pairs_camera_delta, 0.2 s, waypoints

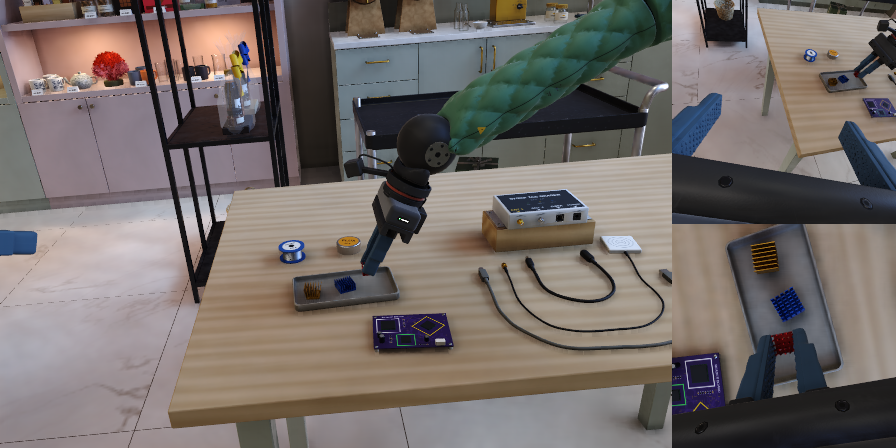R 54 62 887, -38 85 37, -5 -41 91, 18. L -338 12 517, 28 4 96, 96 8 -28, 110. Camera 485, -7 -90 -42

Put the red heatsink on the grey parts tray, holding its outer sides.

R: position x=+1 y=+8 z=+4 grip=-18 | L: position x=+0 y=+0 z=+0 rotation rx=+0.0 ry=+0.0 rz=+0.0
